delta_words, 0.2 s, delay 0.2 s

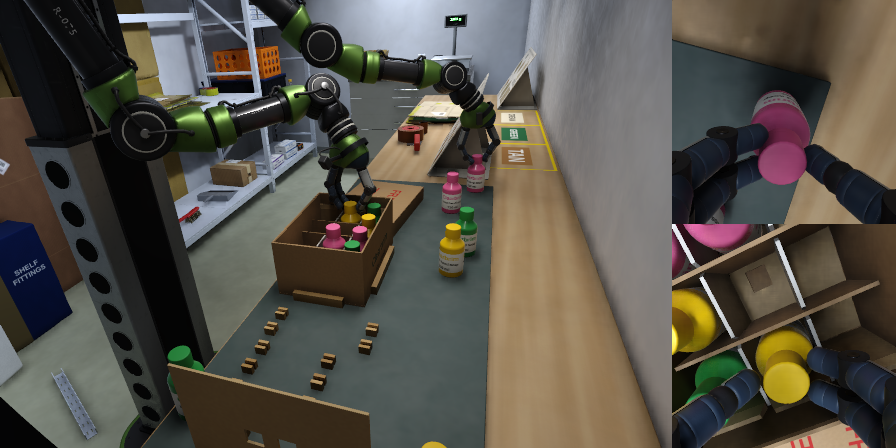R 7 372 836, -2 100 0, -80 -1 61, 29, tips 0 -24 145, 12 23 147, -12 22 146. L 373 382 1120, 8 100 -1, 98 -8 -17, 20, tips 0 19 145, 12 -19 147, -12 -18 146. Base. Camera 496, -3 45 89, 100 7 0

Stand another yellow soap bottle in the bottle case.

R right 7 up 36 near 65 tipnear 1 cw 3 open 1t500499501i500500500m500501500 L left 30 up 82 near 25 cw 6 close 15t500488496i500512496m500510497
